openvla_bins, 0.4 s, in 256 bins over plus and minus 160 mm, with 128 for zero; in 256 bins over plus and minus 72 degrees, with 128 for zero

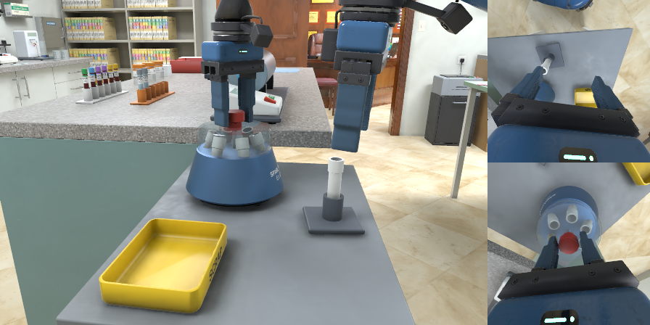R -17 -78 656, 0 95 32, -76 21 -61, 43. L 132 -41 469, -5 94 35, -38 30 -87, 94. Base. Camera 271, 0 -95 -31

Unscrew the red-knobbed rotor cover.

128 129 128 128 213 157 116 128 128 128 128 128 128 255 128 128 128
